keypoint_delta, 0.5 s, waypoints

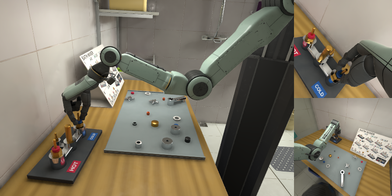R -240 363 590, -3 100 -1, -95 -3 -31, 0, tips 7 44 149, 34 67 151, 8 53 84, -14 50 75. Base. Camera 456, 2 41 91, 100 -5 0

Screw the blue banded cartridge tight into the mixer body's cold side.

R500501500499499500499499500t516508496i490491495m500500499r500500500 B500500500
